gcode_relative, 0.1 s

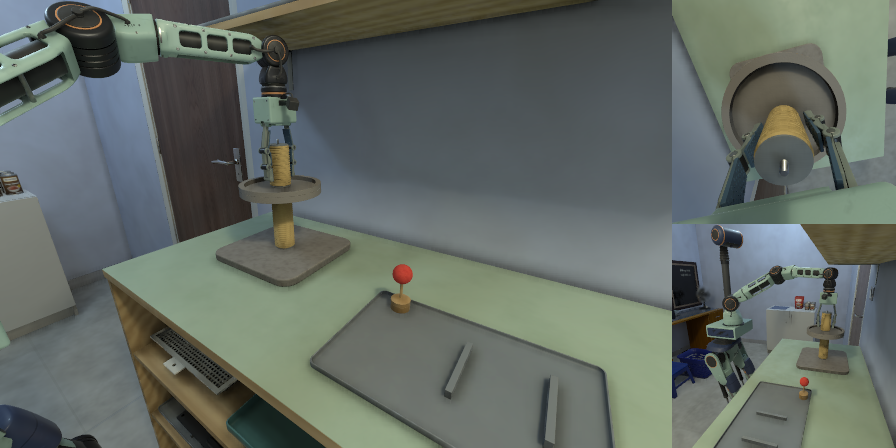R 664 -33 1082, -1 0 -100, -100 -4 1, 69. Base. Camera 96 -641 1232, 75 56 -35, 59 -80 -1

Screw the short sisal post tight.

G91 G1 X0.0 Y0.0 Z0.0 A0.0 B0.2 C12.4 S69.0
